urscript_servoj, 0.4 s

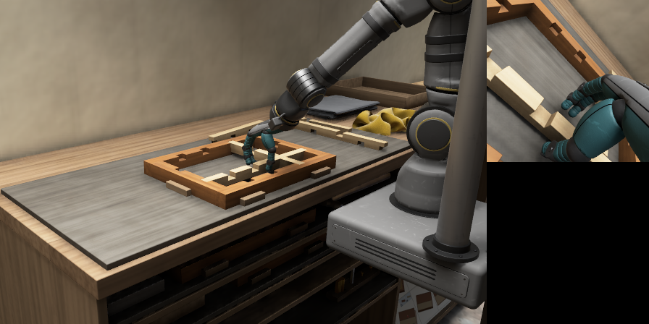R joints -17 -4 17 139 -61 22 88, 387 159 42, 3 1 -100, 100 -2 3, 45, tips 13 10 104, 18 68 105, 4 68 105. Torso joints 481. Base. Camera -354 953 415, 67 -67 -32, -70 -71 2
servoj([-0.2924, -0.0648, 0.2940, 2.4267, -1.0600, 0.3879, 1.5375])
rq_move(113)
set_thumb([0.013, 0.010, 0.104])
set_index([0.018, 0.068, 0.105])
set_middle([0.004, 0.068, 0.105])
set_torso([0.481])
set_base([0.000, 0.000, 0.0000])

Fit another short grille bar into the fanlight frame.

servoj([-0.3039, -0.1844, 0.2117, 2.3743, -0.7481, 0.4897, 1.2141])
rq_move(108)
set_index([0.018, 0.069, 0.105])
set_base([0.000, 0.000, 0.0001])
